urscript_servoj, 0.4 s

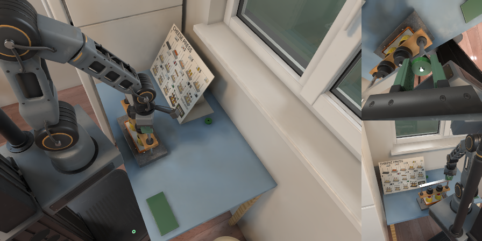R joints 22 -1 144 0 37 19, 304 -99 253, 0 0 -100, -66 -75 0, 33. Torso joints 572. Base. Camera 44 -526 965, 42 41 -81, 74 -68 3
servoj([0.3854, -0.0112, 2.5111, -0.0004, 0.6397, 0.3402])
rq_move(166)
set_torso([0.572])
set_base([0.000, 0.000, 0.0000])

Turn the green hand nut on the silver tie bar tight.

servoj([0.3882, -0.0096, 2.5098, -0.0009, 0.6408, 1.1858])
rq_move(255)
set_base([0.000, 0.000, -0.0001])
